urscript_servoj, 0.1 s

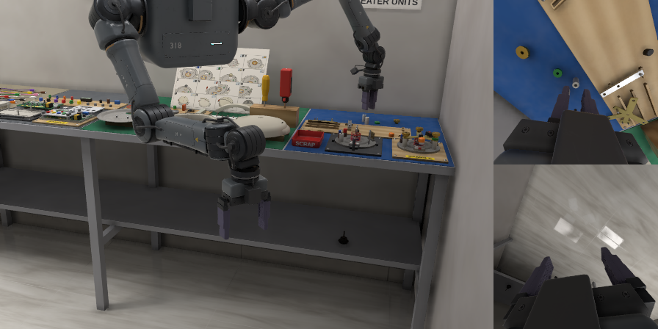R joints 30 -7 -11 69 0 -100 13, 587 -120 -3, 0 0 -100, 0 -100 0, 94. L joints 2 115 -95 81 4 34 90, 14 796 76, 0 0 -100, 0 -100 0, 26. Torso joints 537. Base. Camera 1499 -656 531, -81 48 -34, 50 86 2
servoj([0.5247, -0.1158, -0.1943, 1.2082, -0.0083, -1.7443, 0.2339]) # right
rq_move(0) # right
servoj([0.0274, 2.0073, -1.6640, 1.4063, 0.0667, 0.6019, 1.5643]) # left
rq_move(185) # left
set_torso([0.537])
set_base([0.000, 0.000, 0.0000])

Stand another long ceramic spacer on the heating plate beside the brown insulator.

servoj([0.5244, -0.1153, -0.1940, 1.2090, -0.0084, -1.7449, 0.2336]) # right
servoj([0.0327, 1.9724, -1.6676, 1.3863, 0.0650, 0.5869, 1.5644]) # left
